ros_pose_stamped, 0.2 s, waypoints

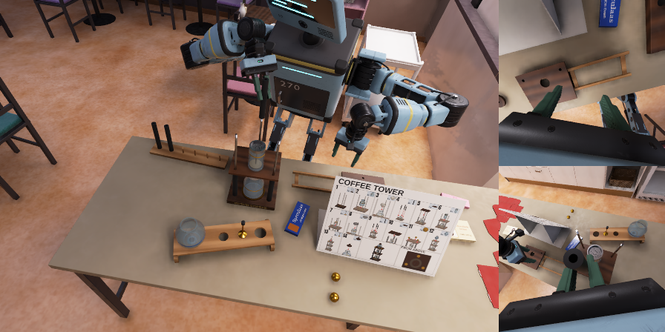R 499 -38 451, 44 46 -77, 72 -69 0, 20. L 378 279 190, 2 0 -100, -25 -97 0, 72. Base. Camera 1260 225 993, -62 -24 -74, -41 91 5
right_pose: {position: {x: 0.4989, y: -0.0383, z: 0.4511}, orientation: {x: -0.865, y: -0.369, z: -0.313, w: 0.134}}
right_gripper: {position: 0.0199}
left_pose: {position: {x: 0.3778, y: 0.2794, z: 0.1898}, orientation: {x: 0.992, y: -0.124, z: 0.011, w: 0.000}}
left_gripper: {position: 0.0720}
base: {forward: 0.0000, left: 0.0000, turn_left: 0.000}

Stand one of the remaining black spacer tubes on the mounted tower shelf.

right_pose: {position: {x: 0.4989, y: -0.0382, z: 0.4460}, orientation: {x: -0.865, y: -0.369, z: -0.313, w: 0.134}}
right_gripper: {position: 0.0100}
